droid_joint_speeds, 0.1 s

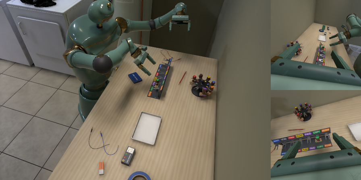R joints 128 18 -98 124 86 -99 -50, 522 8 185, 75 17 -64, 22 -97 0, 110. L joints 71 60 -13 90 -87 97 -74, 563 317 319, 36 -89 -30, -93 -35 -9, 110. Torso joints 186. Base. Camera 905 -855 933, -35 61 -71, 86 51 2

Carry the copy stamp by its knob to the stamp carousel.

[0.19, 0.00, 0.04, 0.10, 0.12, -0.07, 0.11, 0.00, 0.36, 0.03, -0.03, 0.01, -0.02, 0.11, 0.16, 0.00, -0.086, 0.000, 0.000, 0.00]
